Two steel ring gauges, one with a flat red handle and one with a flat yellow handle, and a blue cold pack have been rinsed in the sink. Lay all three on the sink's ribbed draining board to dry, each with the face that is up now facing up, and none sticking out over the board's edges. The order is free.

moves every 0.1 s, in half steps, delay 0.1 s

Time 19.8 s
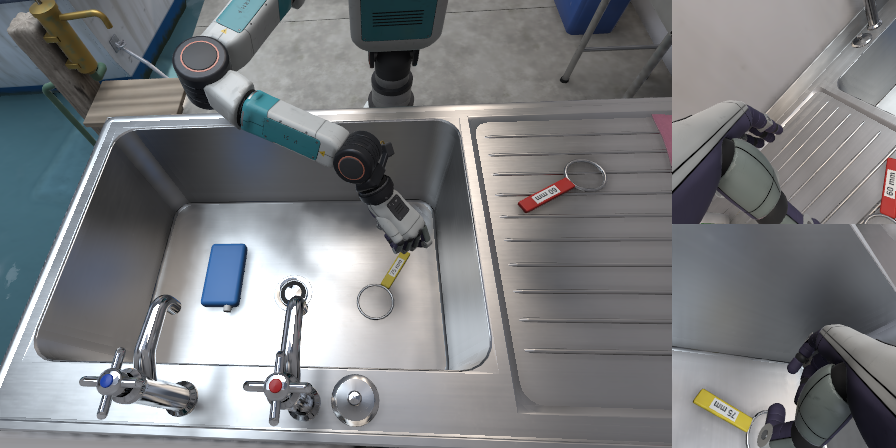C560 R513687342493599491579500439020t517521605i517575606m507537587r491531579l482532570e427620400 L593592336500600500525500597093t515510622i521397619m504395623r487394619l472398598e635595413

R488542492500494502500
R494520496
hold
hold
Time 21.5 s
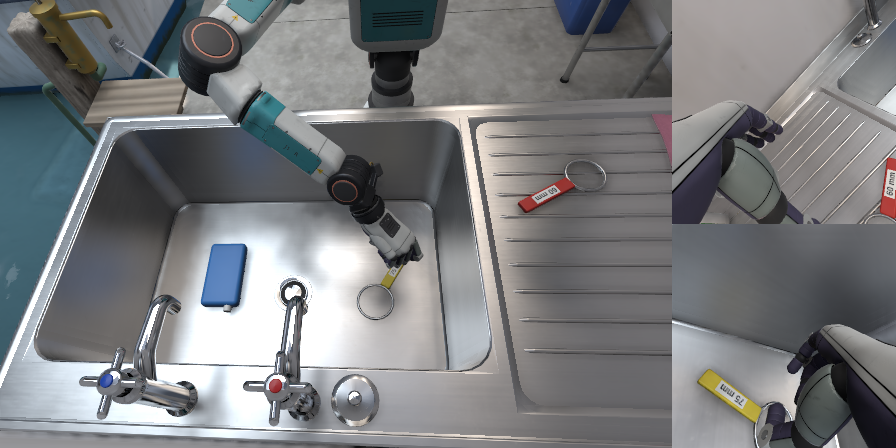C560 R510697340493599490582500443020t517521605i517575606m507537587r491531579l482532570e433608396 L593592336500600500525500597093t515510622i521397619m504395623r487394619l472398598e634596413

R498520496
R494542490500498500500
R492560486
R492568486e522540491
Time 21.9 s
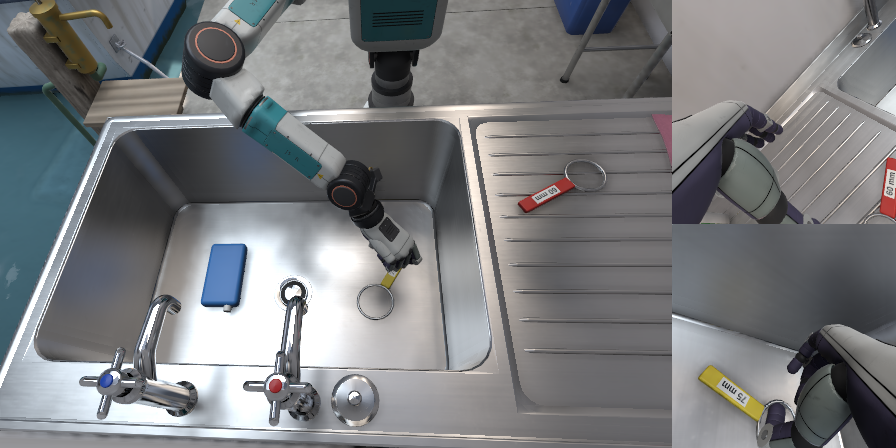C560 R509701339493599491583501444020t517521605i517575606m507537587r491531579l482532570e434611395 L593592336500600500525500597093t515510622i521397619m504395623r487394619l472398598e634596413

R494570490
R496566492e514552500
R498558496e508556504
R498544498e504544506
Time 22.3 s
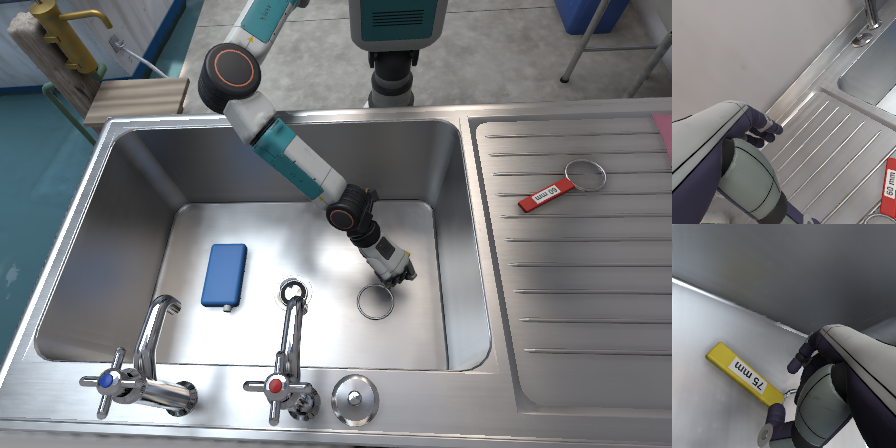C560 R508717337493599491583501444020t517521605i517575606m507537587r491531579l482532570e438621394 L593593336500600500525500597093t515510622i521397619m504395623r487394619l472398598e635595413

R498526500
R500516500
hold
R500504502500498500500i500501500
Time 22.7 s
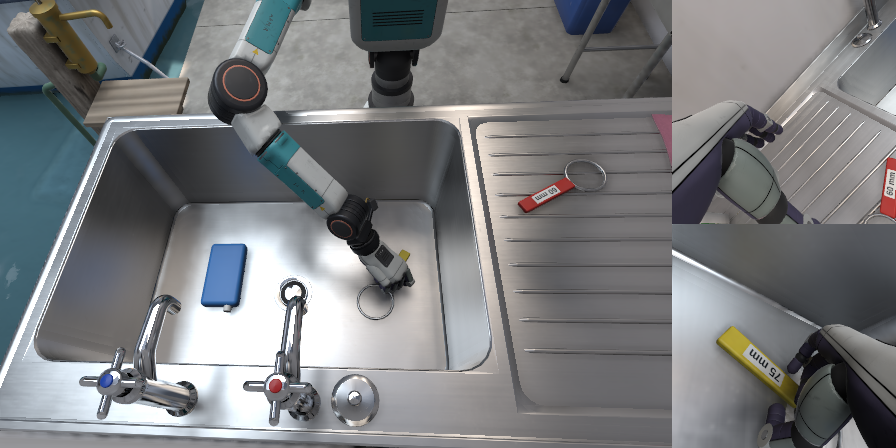C560 R508724336493599490583500444019t517521605i517574605m507537587r491531579l482532570e439627395 L593592336500600500525500597093t515510622i521397619m504395623r487394619l472398598e635595413

hold
R500502502500500500500
hold
hold
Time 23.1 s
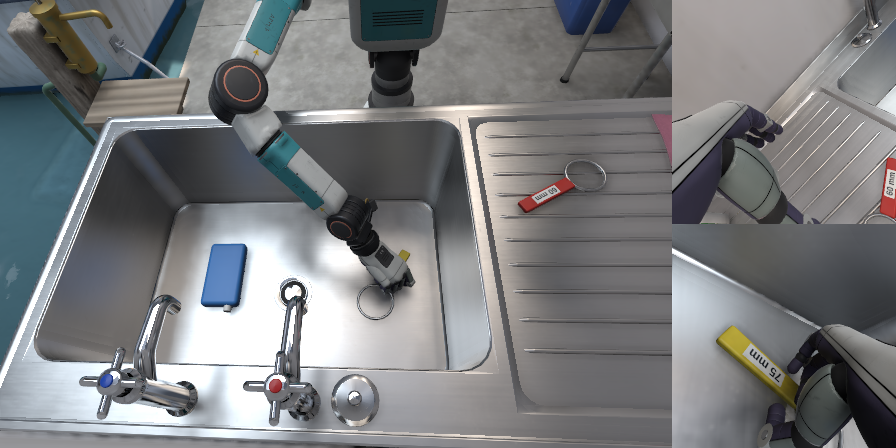C560 R508724336494599490583500445019t517521605i517574605m507537587r491531579l482532570e439628395 L593593336500600500525500597093t515510622i521397619m504395623r487394619l472398598e635595413

Rt500501499i500499501
Rt500505499i500496501
hold
Rt500504499i500495500
Rt500503500i500495500
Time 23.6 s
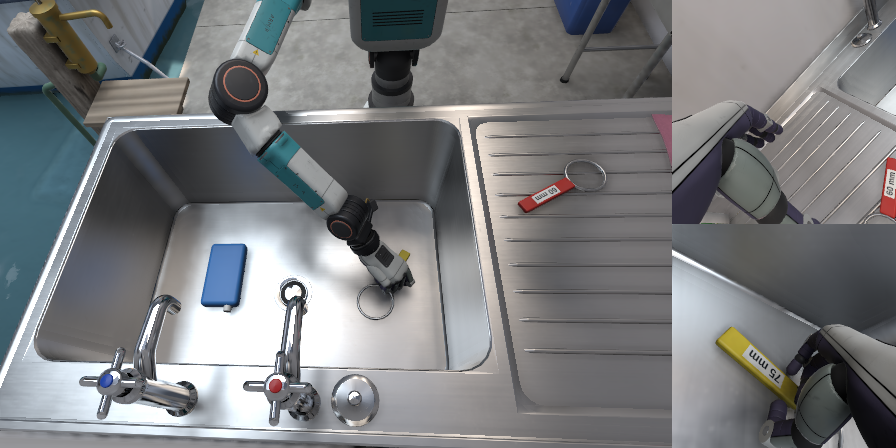C560 R508724336494599490583499444014t517525604i517571605m507537587r491531579l482532570e439628395 L593593336500600500525500597093t515510622i521397619m504395623r487394619l472398598e635595413

Ri500495500
Rt500502500i500495500
Rt501503500i501495500
Ri501495500
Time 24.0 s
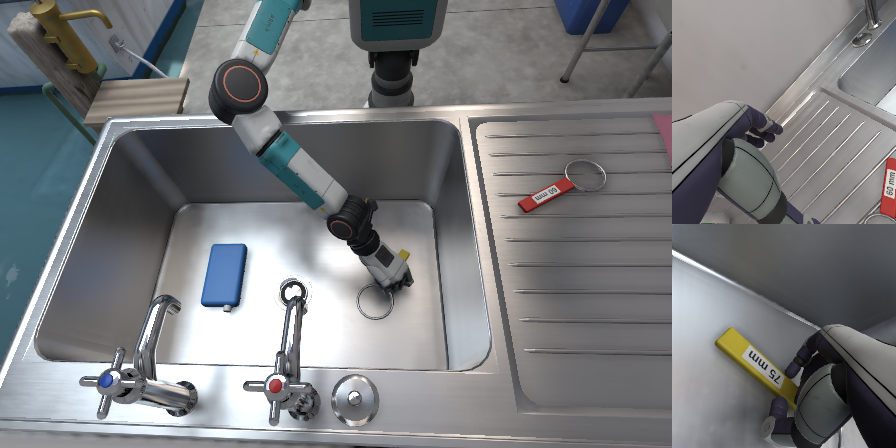C560 R508724336494599490583499444009t517528604i518566605m507537587r491531579l482532570e439628395 L593593336500600500525500597093t515510622i521397619m504395623r487394619l472398598e635595413

Rt500502500i500500501
Rt500500499i500498499m500499499r500500499
Rt500503498i501496498m500498496r500499496l501499497
Rt500504497i501495497l502499496
R498502502t500506498i501494498m500498496r500499496
Rm500498496r500499496l502499496
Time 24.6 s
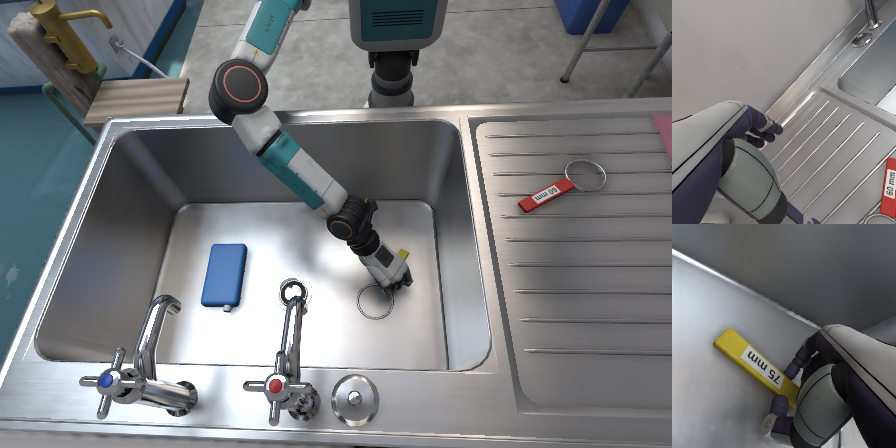C560 R508724336494599490583500444005t518529604i518564604m507535583r491531576l483531567e439628395 L593593336500600500525500597093t515510622i521397619m504395623r487394619l472398598e635595413

Rm500498496r500499496l501499496
R498500502m500499496r500499496
R498494502m500499496r500499496l501499496
R500486500m500499496r500499496l501500497
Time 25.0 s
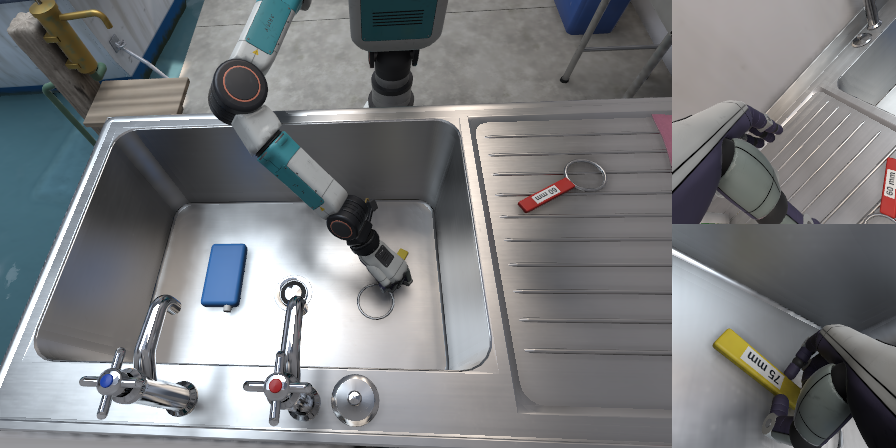C560 R508724337493599490583500444004t517530604i518565605m507533579r492530572l484530563e439628395 L593593336500600500525500597093t515510622i521397619m504395623r487394619l472398598e635595413

R500474500i501493497m500499496r500499496
R500466500m500499496r500499496l500500498
R500458500
R502454502m500500497r500500496l500501499
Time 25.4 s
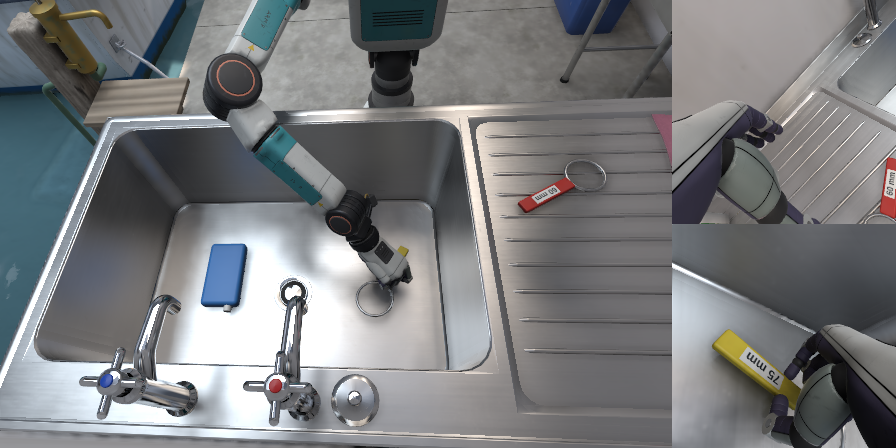C560 R507718336493599490583500444003t517530605i518564605m507532574r492528568l484530559e437625395 L593592336500600500525500597093t515510622i521397619m504395623r487394619l472398598e635595413

R500456502
R500464500e496472498
R500480500m500501498r500500497l500501499
hold
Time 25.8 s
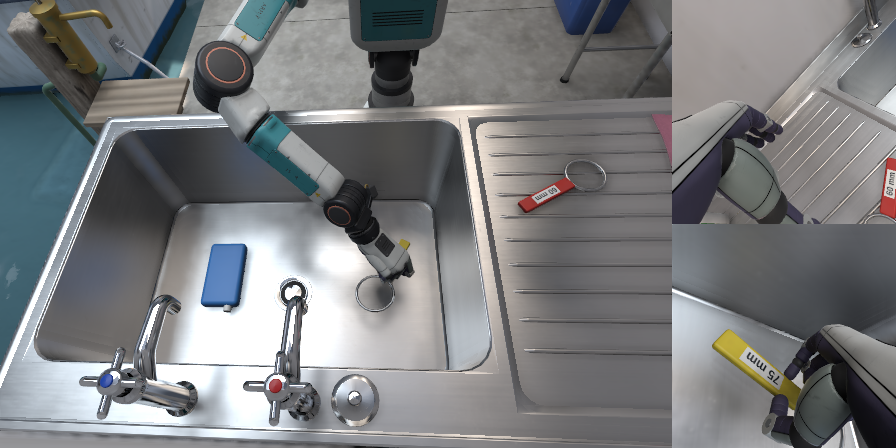C560 R507710336493599490583500445003t517530605i518564605m507532572r492529566l483531557e435619395 L593593336500600500525500597093t515510622i521397619m504395623r487394619l472398598e635595413

hold
hold
R502478510500504500500
R505454520500510500500
R507432530500516500500
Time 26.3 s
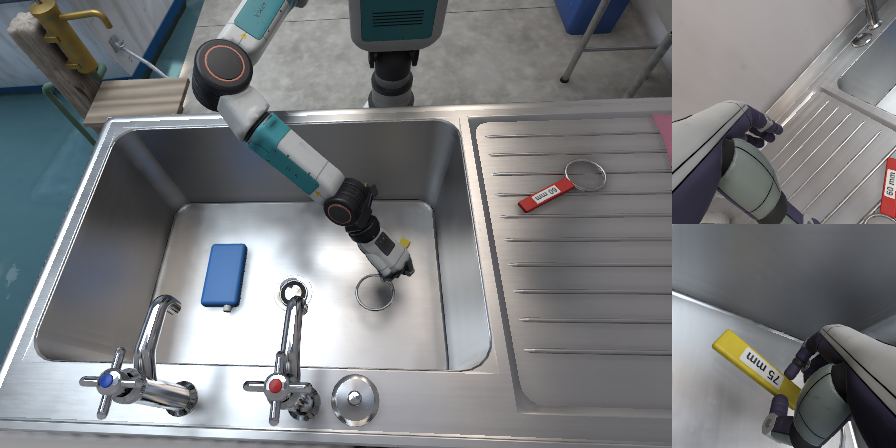C560 R508708337493599490583500444004t517530605i518564605m507533570r492528565l483531556e434617395 L593593336500600500525500597093t515510622i521397619m504395623r487394619l472398598e635595413

R509420536500520500500
R509408540500522500500e472460515
R509402544500524500500e480452513
R511398544500524500500e482450513
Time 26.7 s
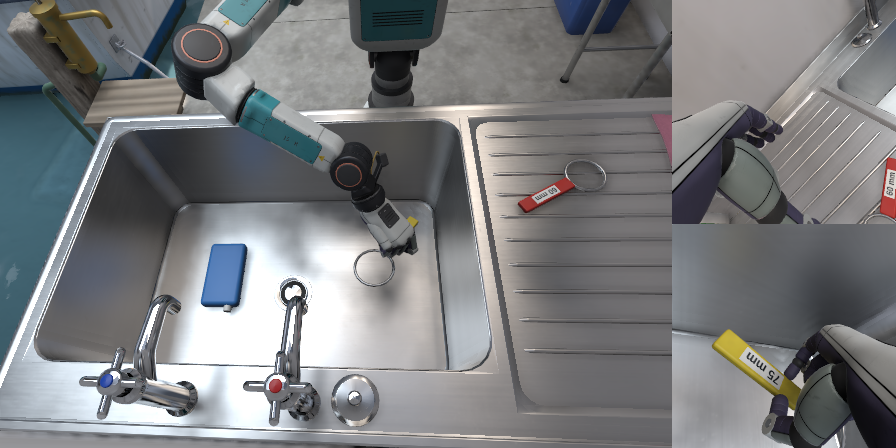C560 R509691345492599491574500432004t517530605i518564605m507533570r492528565l483531556e427611399 L593593336500600500525500597093t515510622i521397619m504395623r487394619l472398598e635595413

R511398544502524500500e490446510
R515400546502524500500
R519400545500524502500
R531406545502524502500
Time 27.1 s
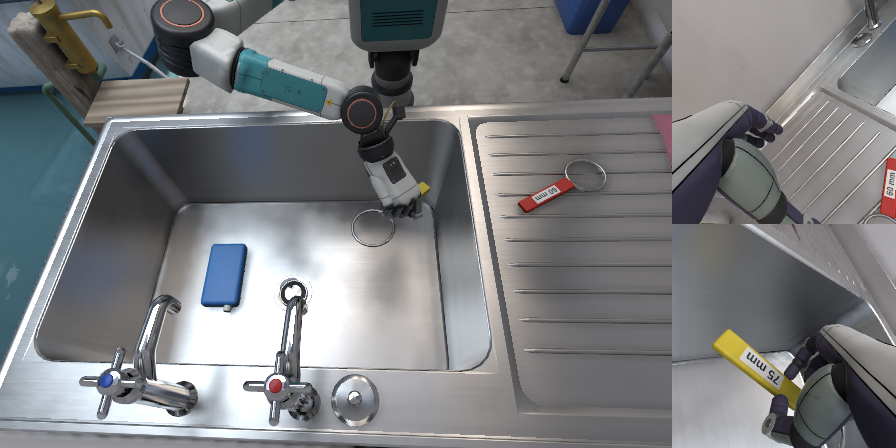C560 R512669354491599492560499420003t517530605i518564605m507533570r492528565l483531556e425600401 L593592336500600500525500597093t515510622i521397619m504395623r487394619l472398598e634595413

R547412543502524500500e546438487 Le500500502
R565424540502524500500e571440478
R581438538502520500500e589448473
R595456529500516500500e603460471
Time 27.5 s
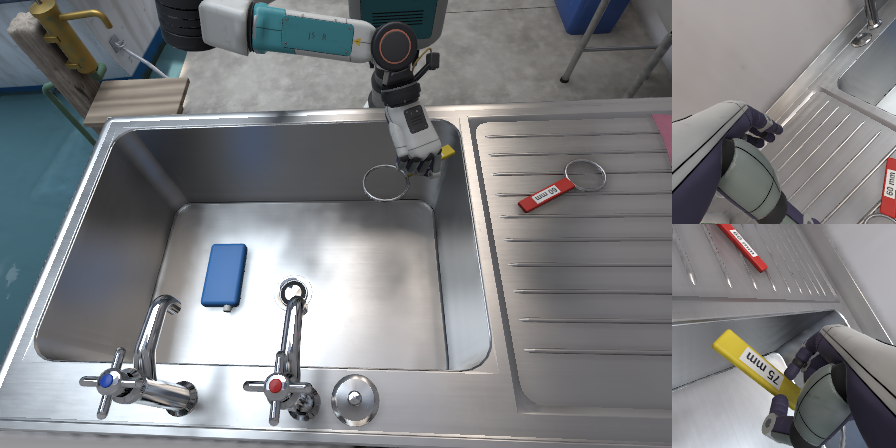C560 R519652363490599494546500411003t517530605i518564605m507533570r492528565l483531556e434587399 L593593336500600500525500597093t515510622i521397619m504395623r487394619l472398598e635595413

R603472523500514502500e613470473
R609484519500512500500
R608490515500510500500
R608494513500508500500
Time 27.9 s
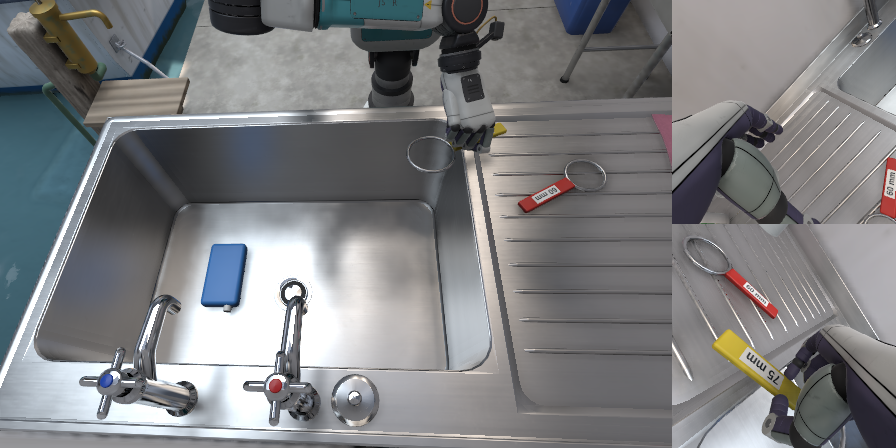C560 R544643369489599496533500406003t517530605i518564605m507533570r492528565l483531556e459581393 L593593336500600500525500597093t515510622i521397619m504395623r487394619l472398598e635595413

R608496515500508500500
R610500515498510498500e612548493
R606506515498510498500e610564497
R594522513500508500500e600542509
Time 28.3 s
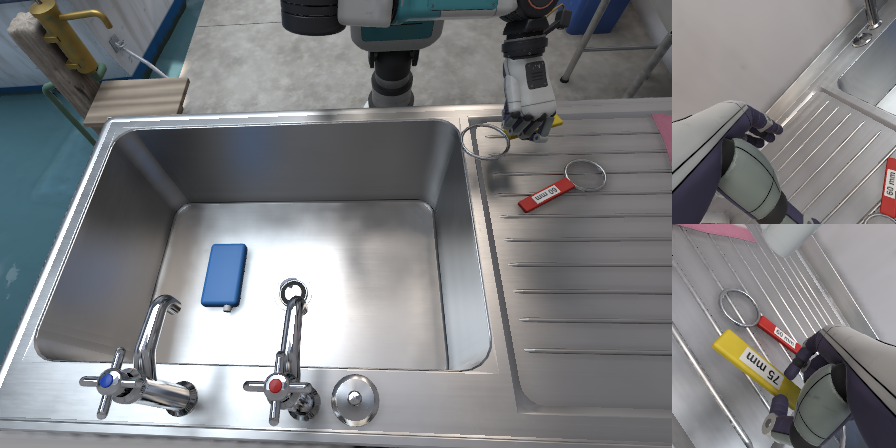C560 R568642372488599497526500404003t517530605i518564605m507533570r492528565l483531556e484585391 L593592336500600500525500597093t515510622i521397619m504395623r487394619l472398598e635595414

R580532510500506500500e587532518
R552540507e552542509
R524546503e524550499
R506536500498500498500
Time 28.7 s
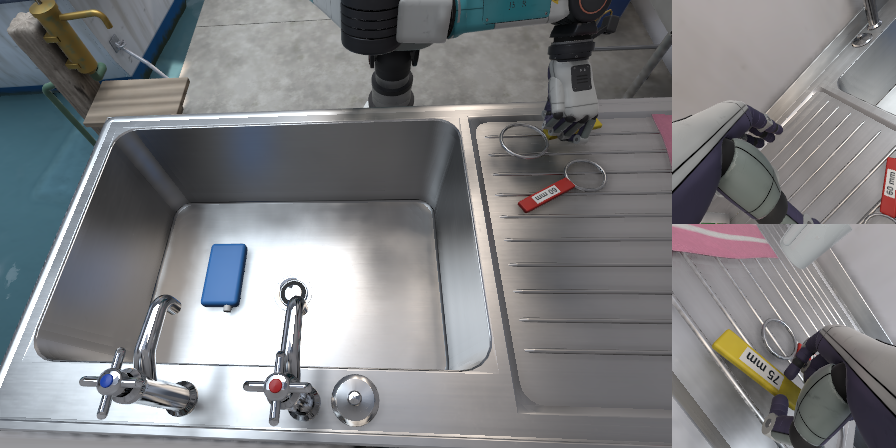C560 R585649375488599498522501402003t517530605i518564605m507533570r492528565l483531556e503595394 L593592337500600500525500597093t515510622i521397619m504395623r487394619l472398598e635595413

R500520500
hold
hold
hold
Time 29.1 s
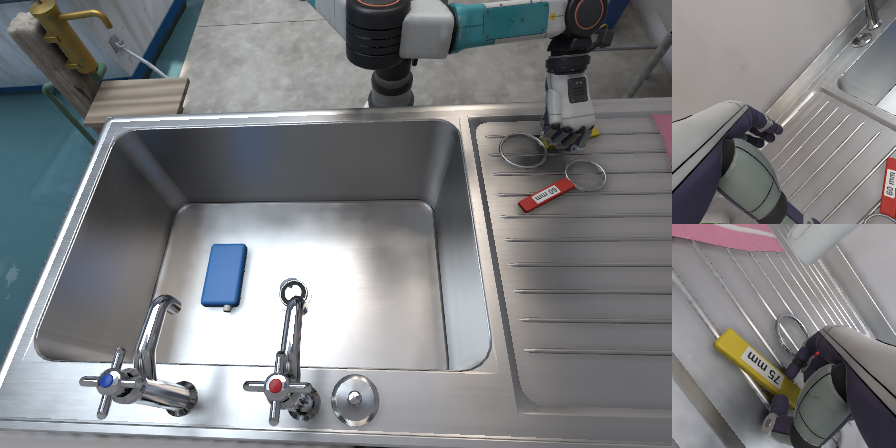C560 R586654374488599497522500402003t517530604i518564605m507533570r492528565l483531556e504599394 L593592336500600500525500597093t515510622i521397619m504395623r487394619l472398598e635595414

R500502502t500503499i500497499
Rt500501500i500501500r500500499
Rt500499500r500500499
Rr499500500
Rt500498500i500501500r499500500
Rt500498500i500502501m500500501r500500501l500500501
Rt499494500i499506501m500500502l500500502
Rt498491502i498511501m500501508r500501506l500500507
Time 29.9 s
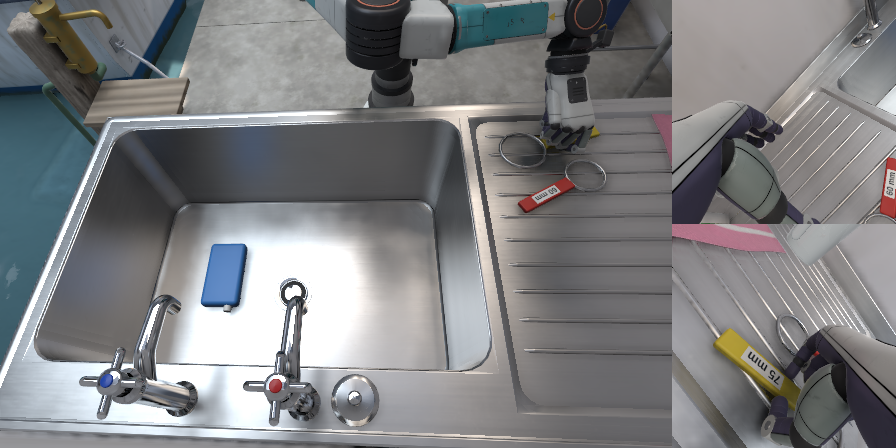C560 R586654375488599497521500402006t517528604i518566604m507533570r491528565l483531556e504599394 L593593336500600500525500597093t515510622i521397619m504395623r487394619l472398598e635595414

Rt499493501i498513501m500502511r500501506l500500505
Rt500497500i498511500m499502511l500500507
Ri499508500m499502508r500501503l500499506
Ri500503500m499502506r499502507l500501509
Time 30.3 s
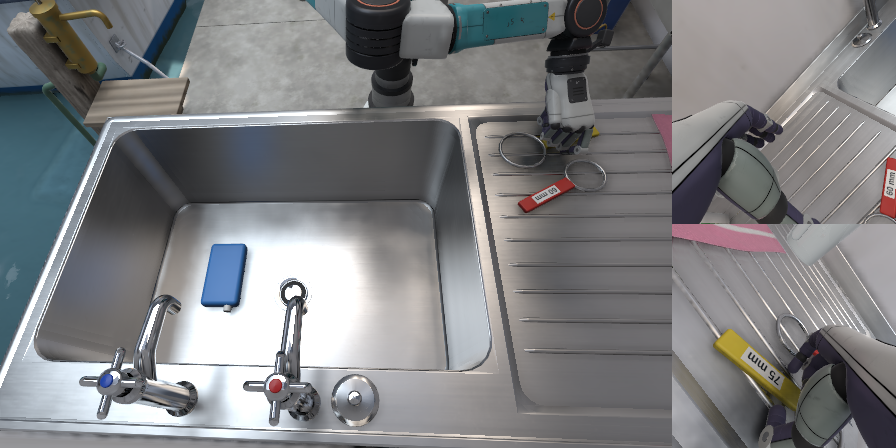C560 R586654375489599497522499402019t516520606i517575605m507534579r492529571l483531562e504599394 L593592336500600500525500597093t515510622i521397619m504395623r487394619l472398598e635595414

Rt500503500i500495500m500501502r500501504l500501505
Rt500506499i501491499m501499496r500500498l501501500
Ri501490499m501498496r500499496l502499496
Rm500498496r500499496l502499496
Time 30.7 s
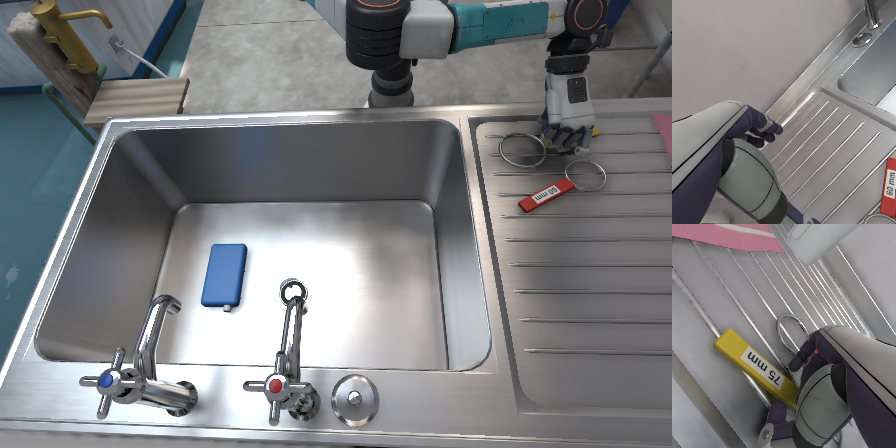C560 R586654374488599497522500402018t516523605i517576604m506535584r492531577l482532568e504599394 L593593336500600500525500597093t515510622i521397619m504395623r487394619l472398598e635595414

Rt500496501i499503502m500501503r500501503l500501502
Rt500495501i499506502m500501503r500501503l499502505
Ri499507502m500503504
R498494500i499506502m500501503r500500502
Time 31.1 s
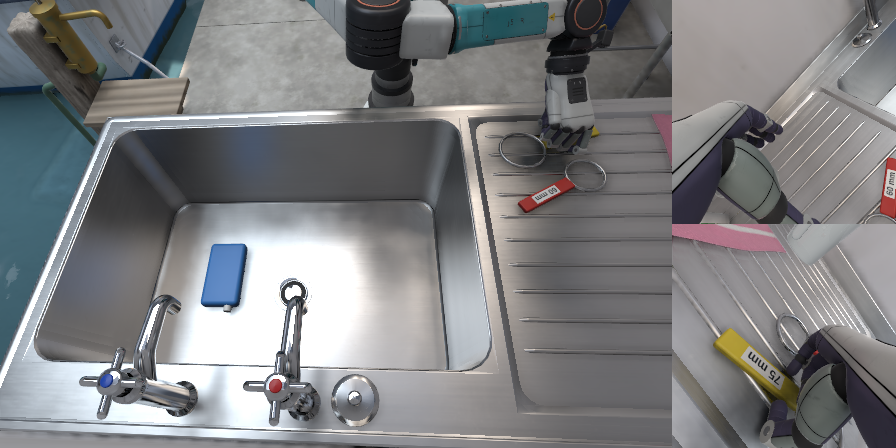C560 R586654375488599497522500402015t516523605i517572604m507535583r492531576l483532567e504599394 L593592336500600500525500597093t515510622i521397619m504395623r487394619l472398598e635595414

R498480500m499501503l500500502
R490464498500504500500i500501501
R476452499500510500500i500498499l500500501
R450456497500518498500
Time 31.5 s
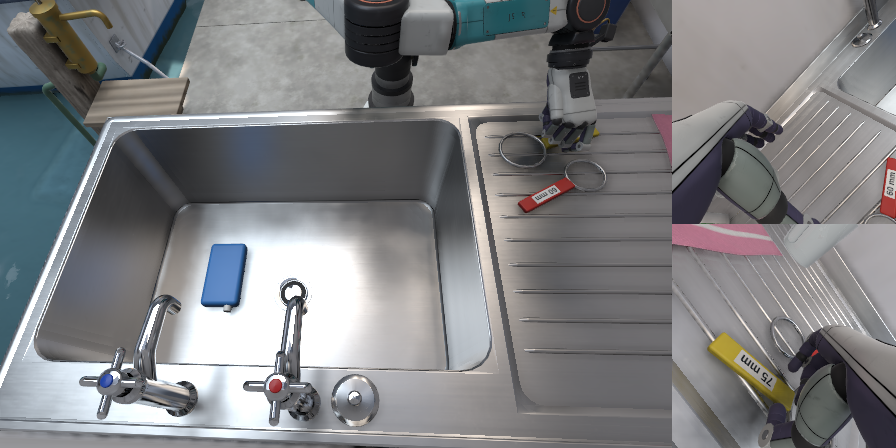C560 R585650374488599497521500402020t517521605i516577606m506536587r492531579l482532570e503597394 L593593336500600500525500597093t515510622i521397619m504395623r487394619l472398598e635595414

R420468496502528498500
R400484495502534498500e432470488 Le498500500
R394498495500538498500i500499500e428460492
R392506495500538498500e428478492
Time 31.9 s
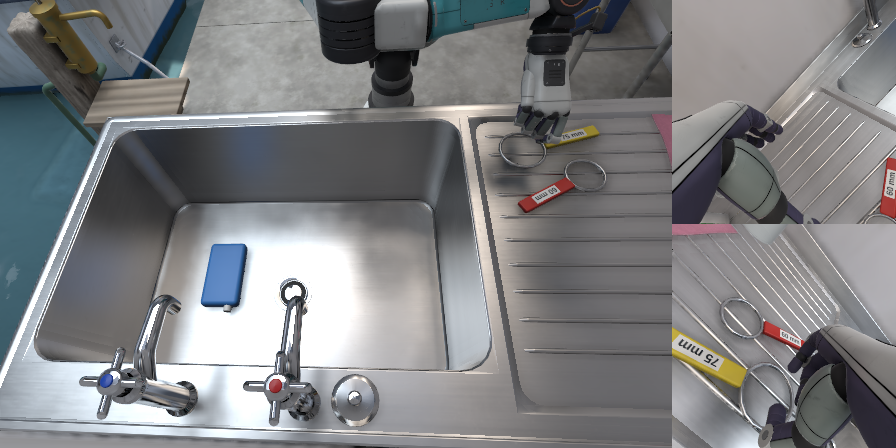C560 R570644374490599500502500400020t517521605i516576605m506536587r492531579l482532571e491592391 L593593336500600500525500597093t515510622i521397619m504395623r487394619l472398598e635595414

R394510497500538500500e428492492
R392514495500538500500e432474502
R392514495500538498500e430452512
R392512497500538498500e428466512
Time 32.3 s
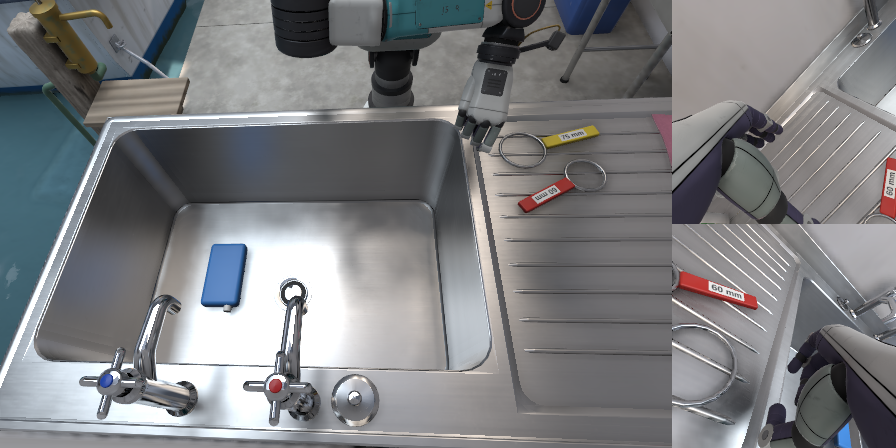C560 R546646372492600502473500404019t517521605i517575605m506536587r492531579l482532571e475587390 L593593336500600500525500597093t515510622i521397619m504395623r487394619l472398598e635595414

R394512495500538500500e428490508
R394512493500538500500e430484514
R394512495500538500500e435458526
R392510499500538498500e437456532
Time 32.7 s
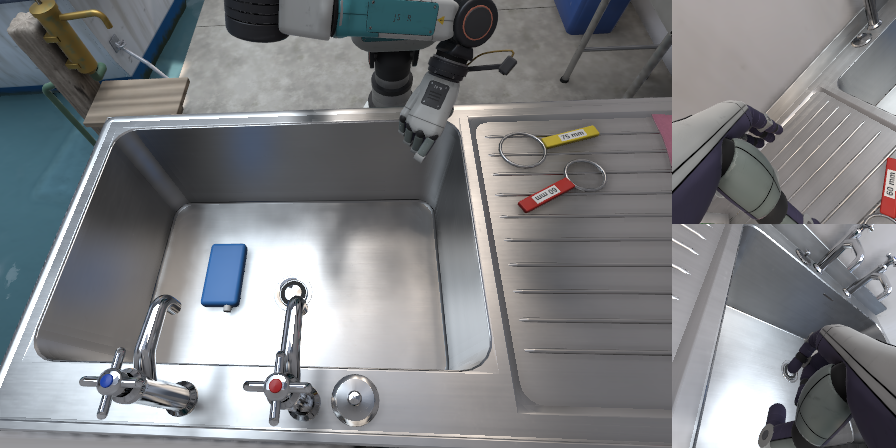C560 R523649371495600503447500415019t517521605i517575605m506536587r492531579l482532571e459582393 L593593336500600500525500597093t515510622i521397619m504395623r487394619l472398598e635595414

R394512497498538498500e429484526
R394516493498538500500e425504522
R392518491498536500500
R394520491498534500500
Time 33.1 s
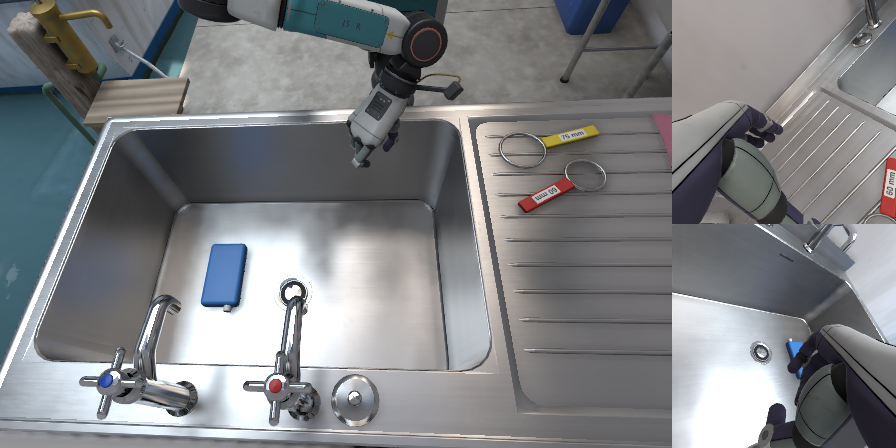C560 R499652370497600503425500434019t517521605i517575605m506536587r492531579l482532571e443577399 L593593336500600500525500597093t515510622i521397619m504395623r487394619l472398598e635595414

R396528487500534500500
R397534483500530500500e437522528
R399538479498528500500
R403542475498524500500
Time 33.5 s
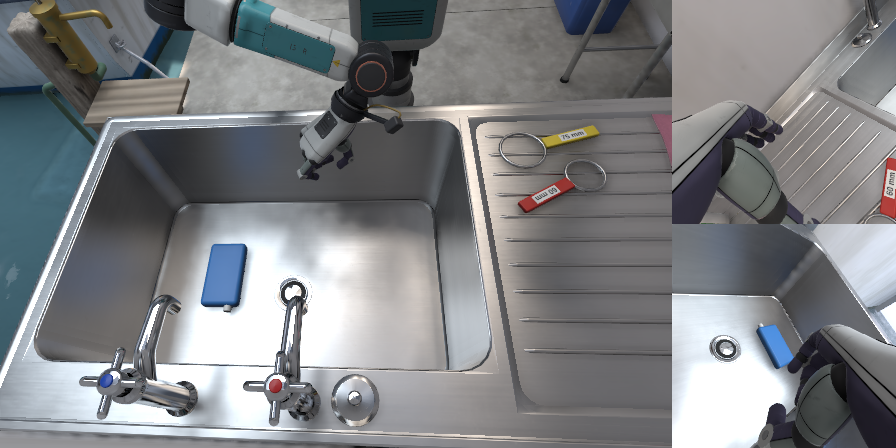C560 R479657368499600503412501453019t517521605i517575605m506536587r492531579l482532571e427582405 L593593336500600500525500597093t515510622i521397619m504395623r487394619l472398598e635595414

R407550473498522500500
R411554470498520500500
R413556468498518502500
R413556466498516502500
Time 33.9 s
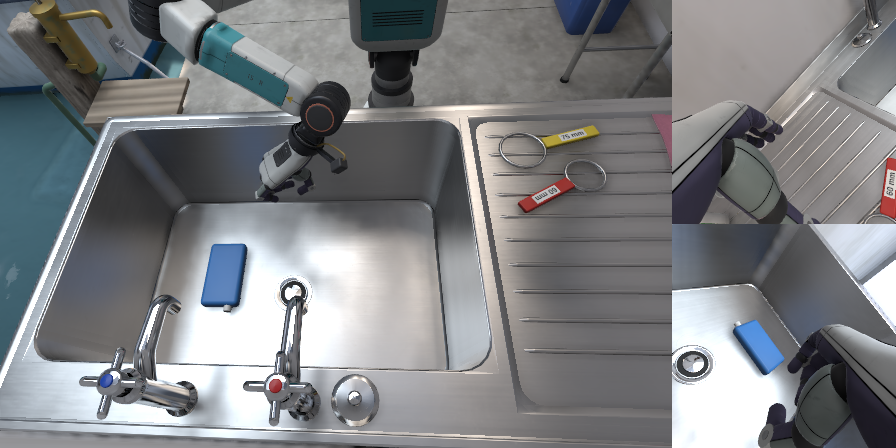C560 R455669361500600503404501472019t517521605i517575605m506536587r492531579l482532571e417590410 L593593336500600500525500597093t515510622i521397619m504395623r487394619l472398598e635595414

R413556466498516500500
R415556466498516500500
R415558466498516500500e482552509
R415558466498516500500
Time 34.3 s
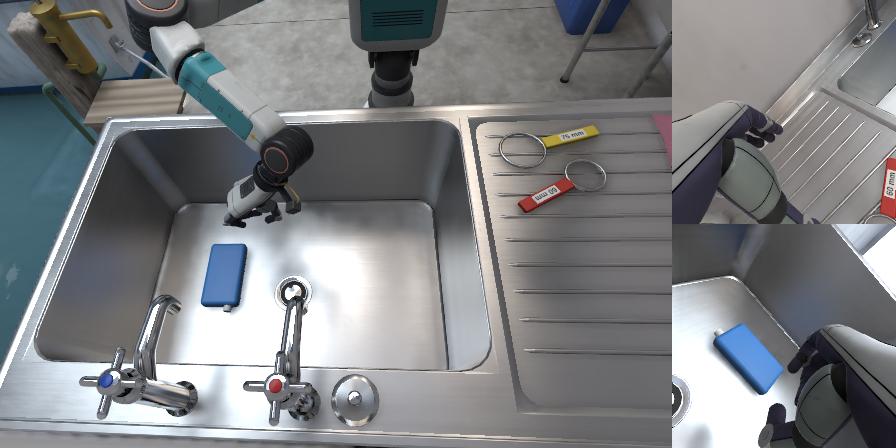C560 R436681353500600502401500484019t517521605i517575605m506536587r492531579l482532571e412599412 L593592336500600500525500597093t515510622i521397619m504395623r487394619l472398598e635595414

R413558468498516500500
R421552470496516500500
R431546472496514502500
R445538476498510502500
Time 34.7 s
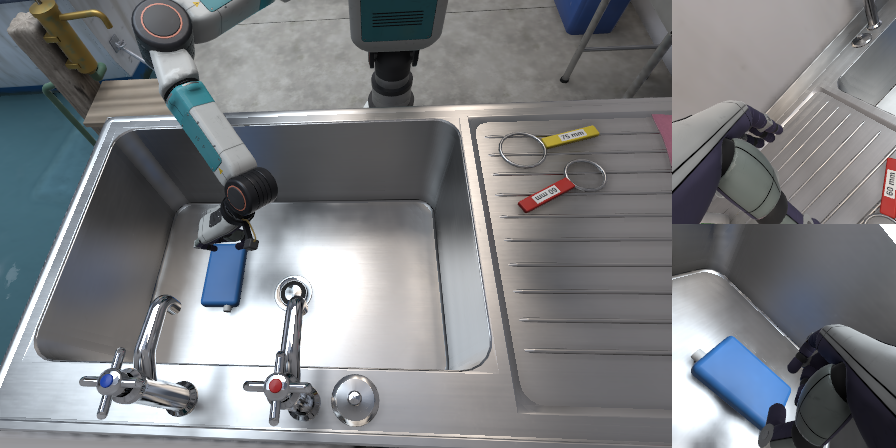C560 R417694346501600501400501497019t517521605i517575605m506536587r492531579l482532571e410609413 L593592336500600500525500597093t515510622i521397619m504395623r487394619l472398598e635595414

R460528483498506500500
R476514491498504500500e508508492
R490504496
hold
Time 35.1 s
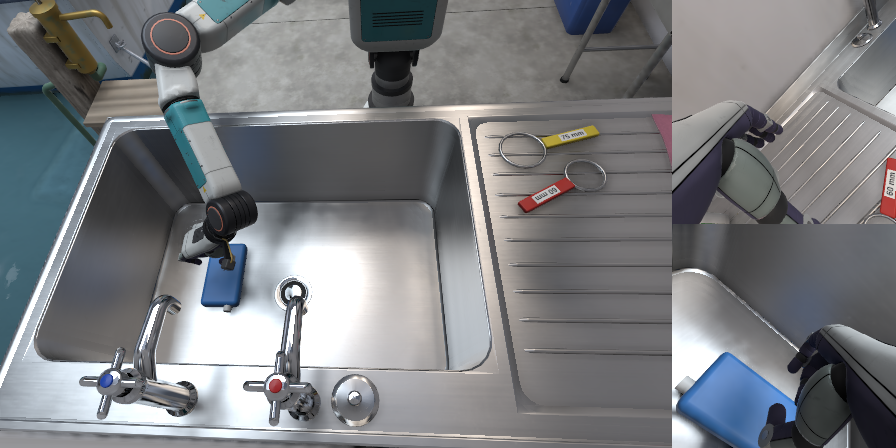C560 R408701342500600500400500502019t517521605i517575605m506536587r492531579l482532571e412614411 L593592336500600500525500597093t515510622i521397619m504395623r487394619l472398598e635595414

hold
hold
Rt500499501i500502501m500501501
Rt501490510i499515504m499509511r499503505l500501502
Rt502474515i498535502m498538527r497519524l498507514
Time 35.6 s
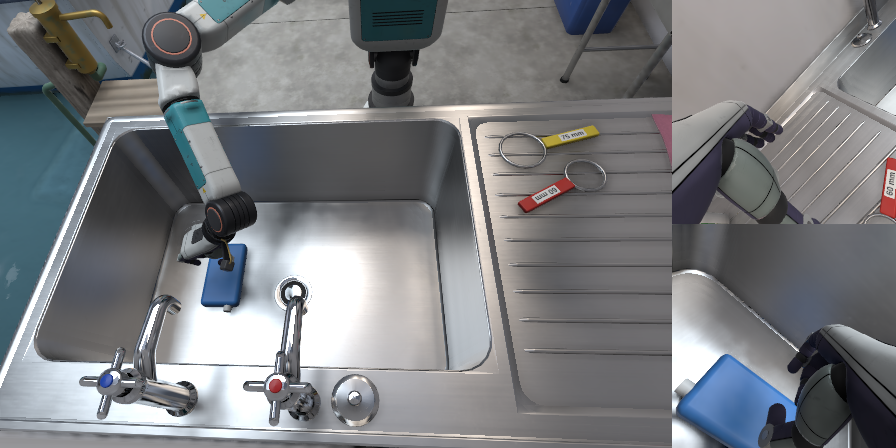C560 R408701342500600500400500503020t517521605i517576606m506536587r492531579l482532571e412613411 L593593336500600500525500597093t515510622i521397619m504395623r487394619l472398598e635595414

Rt500458509i500543498m498573523r494560536l490539532
Rt498452492i503536492m499579507r495585522l487575519
Rt496466487i503523491m500558494r499578501l487580496
Rt497482486i503511493l494558477
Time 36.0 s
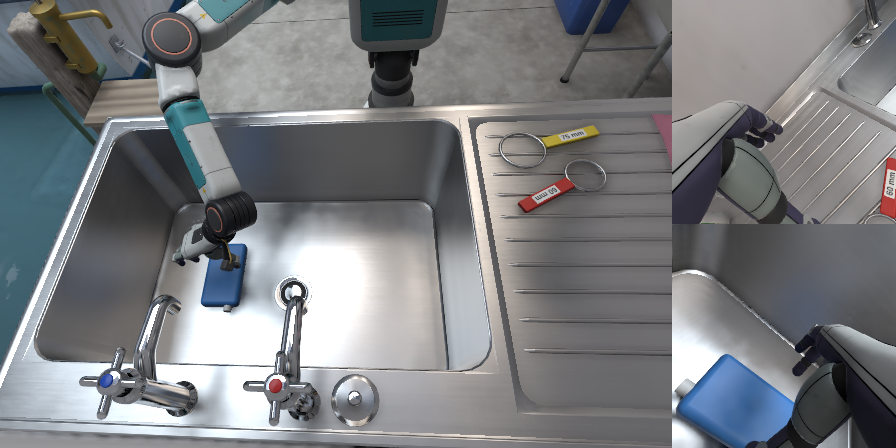C560 R408701342500600500400500502093t517481619i516618606m504599615r487581615l473565602e412613411 L593593336500600500525500597093t515510622i521397619m504395623r487394619l472398598e635595414

Rt499495493i503506496m500513494l499522483
Ri503503498m500508495r501510493l502507491
R502510502t500503502i502497504m500499503r500500501l504496505
R506528502500502500500t500507504i501493507m500493507r500495506l503493508
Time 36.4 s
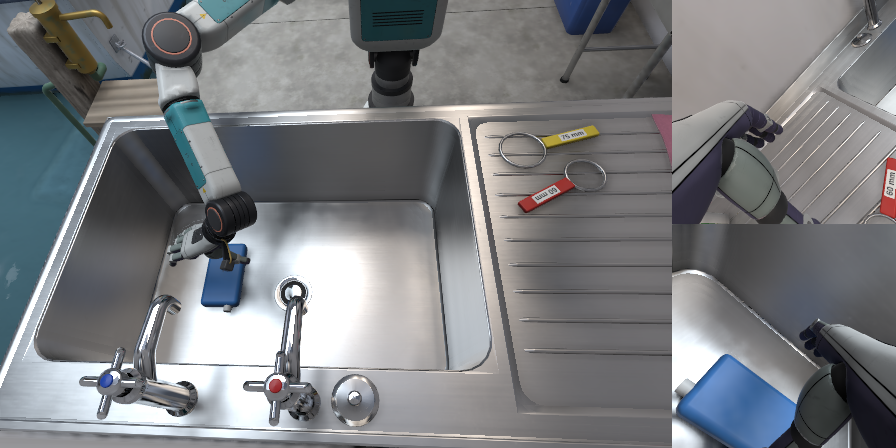C560 R408701342500600500400500502093t515464605i520630599m504630604r488627603l468620581e412613411 L593593336500600500525500597093t515510622i521397619m504395623r487394619l472398598e635595414

R508544502t500508508i500490509m500488510r500490509l502494507
R506554502t500511509i500489509m500488509r500490509l501494506
R502554504t500512507i500489508m500488508r500489508l501493506
R500544502t500511506i500488508m500490507r500494504l501492507
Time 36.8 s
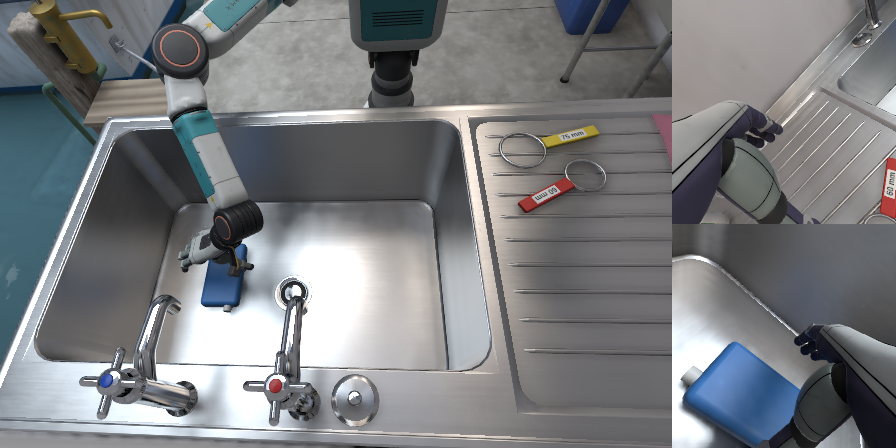C560 R409708342500600500400500503093t515470611i521622607m504622612r488622609l471615588e415619409 L593593336500600500525500597093t515510622i521397619m504395623r487394619l472398598e635595414

R500530500t500509504i500495503m500495503r500494504l500496503e512514492
R500518500i500495503m500497502r500496502l500497502
R500510500t500499500i500499500
Rt500497499i500496502m500497501
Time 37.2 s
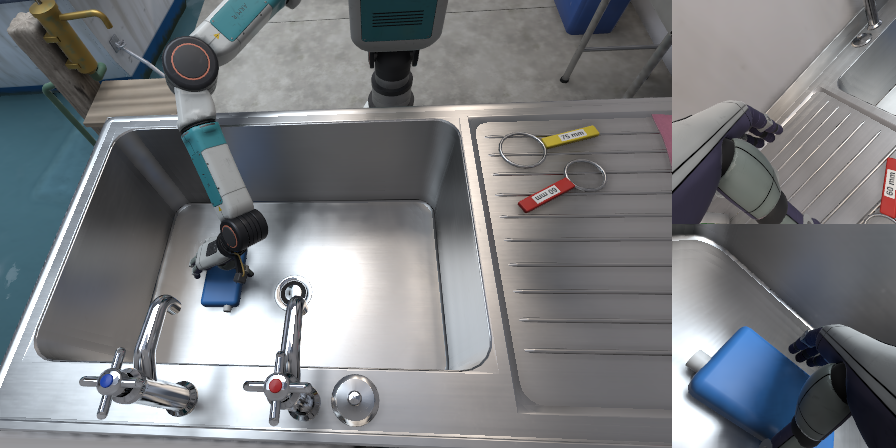C560 R409718342500600500400500503093t515484619i521611615m504611620r488612616l472607594e417623407 L593593336500600500525500597093t515510622i521397619m504395623r487394619l472398598e635595414

Rt500496498i500499501m500500501
Rt500501499
Rt500504501i500502499m500501500
Rt500502501i500499501m500498501l500499501
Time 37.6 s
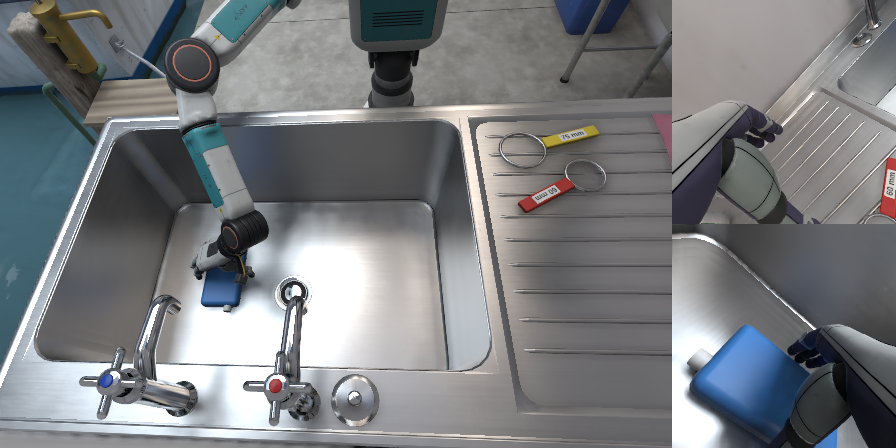C560 R409718342500600500400500503093t515483618i521609616m504610621r488610616l472606595e417623407 L593593336500600500525500597093t515510622i521397619m504395623r487394619l472398598e635595414

Rt500504502i500496502m500494502r500496502l500496503
Rt500504502i500495503m500494502
Rt500505503i500495503m500495502r500496502l500496503
Rt500504502i500496502m500496500r500497502l500497502
Rt500504501i500495502m500495500r500497501l500497502
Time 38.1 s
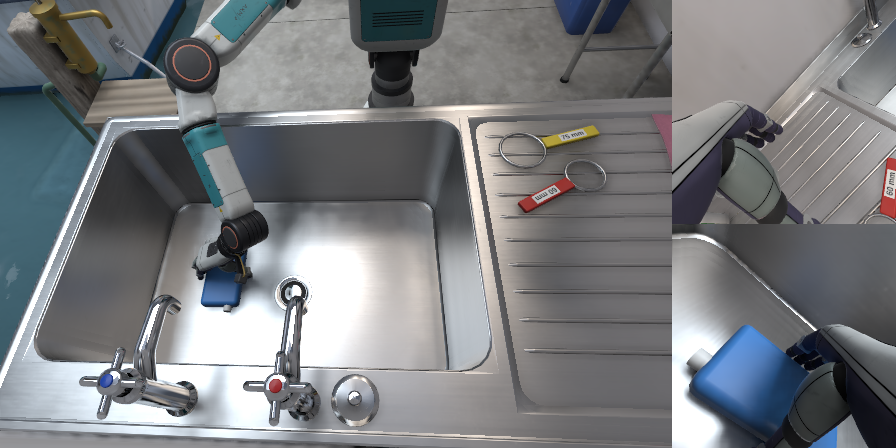C560 R409718342500600500400500503093t515488621i521605619m504604623r488607618l472602598e417623407 L593593336500600500525500597093t515510622i521397619m504395623r487394619l472398598e635595414

Rt500504500i501500500r500497501
Rt500503500i500501500m500495500r500495500l500497502
Rm500495500r500495500l500497502
Rt500504500m500495500l500497502
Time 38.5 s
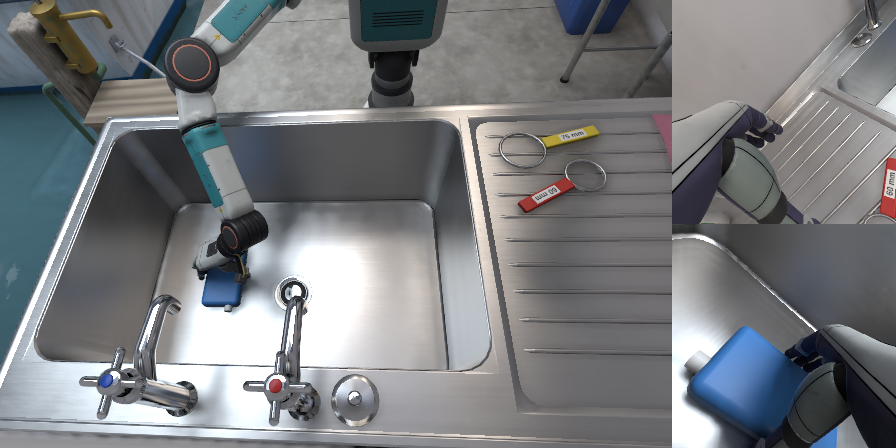C560 R409718342500600500400500503093t515492622i521603619m504599623r488603620l472599600e417623407 L593593336500600500525500597093t515510622i521397619m504395623r487394619l472398598e635595414

Rt500505500m500495500r500496500l500496502
Rt500502500i500499500m500499500r499496500l500498501
Rt500510502i500495502m500496501
Rt500520502i500490503m500493501r500498500
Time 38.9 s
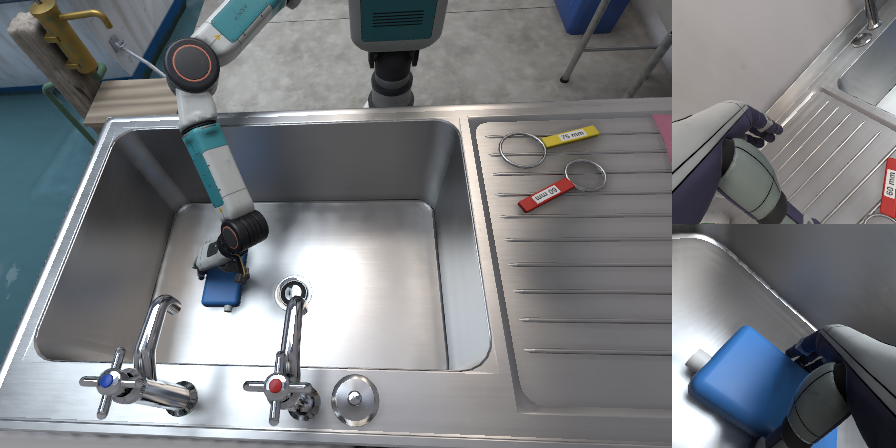C560 R409718342500600500400500503090t515495622i521604619m504596623r488598620l472595602e417623407 L593593336500600500525500597093t515510622i521397619m504395623r487394619l472398598e635595414

Rt500527501i500488503m500491500r500497500
hold
Rt500526500m500491500r500496501l500499500
hold
